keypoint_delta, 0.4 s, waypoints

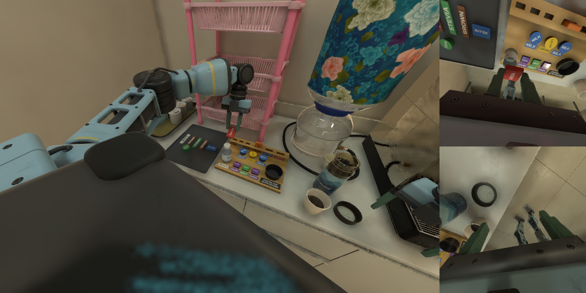R 444 387 129, 0 100 0, 30 0 -95, 100. L 56 372 518, -11 96 -28, 92 -1 -40, 33. Base. Head 39 43. Camera 549, 0 68 73, 100 0 0

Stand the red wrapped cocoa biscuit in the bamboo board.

R500500500500500500500500500 L603537440554503605563508602 B500500500
